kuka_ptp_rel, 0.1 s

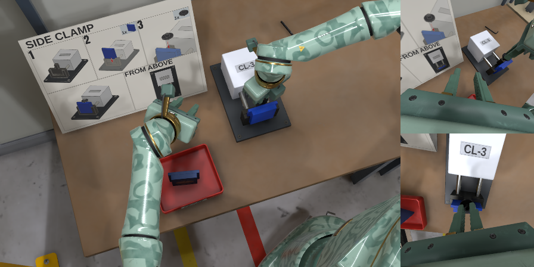R joints 110 17 -116 86 -99 82 -137, 515 -80 140, 0 0 -100, -5 -100 0, 12. L joints 96 39 -95 84 -80 50 -48, 604 94 202, 27 -66 -70, -93 -37 0, 30. Torso joints 330. Base. Camera 271 345 1273, 23 -20 -95, -67 -74 0

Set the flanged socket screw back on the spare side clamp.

R: PTP_REL {A1 -0.28, A2 -0.06, A3 -0.08, A4 -0.17, A5 -0.11, A6 -0.22, A7 0.04}
R: GRIP(0.0)
